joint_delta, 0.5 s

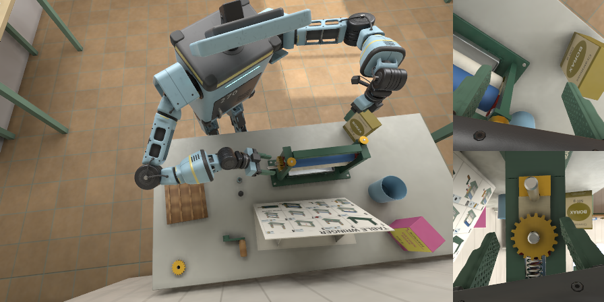R joints 68 56 -72 131 -140 34 19, 434 -81 1036, 53 72 -45, -85 50 -19, 69. L joints 121 48 -91 90 -79 101 -146, 499 299 1164, 0 1 -100, 15 99 1, 80. Torso joints 493. Base. Camera 577 -403 1962, -31 21 -93, 60 80 -2

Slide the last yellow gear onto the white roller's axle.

R635633441480739624243513 L498499499499499499499500 T501 B500500500
